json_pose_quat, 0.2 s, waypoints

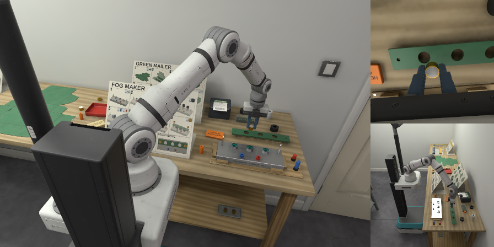R 561 -399 72, 1 0 -100, 1 -100 0, 23. Base. Camera -433 -248 734, 81 15 -57, 20 -98 3
{"arm": {"position": [0.561, -0.399, 0.072], "rotation": [0.001, 1.000, 0.004, 0.003], "gripper": 0.023}, "base": [0.000, 0.000, 0.000]}

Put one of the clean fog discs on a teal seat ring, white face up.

{"arm": {"position": [0.501, -0.397, 0.080], "rotation": [0.000, 1.000, 0.004, -0.001], "gripper": 0.000}}
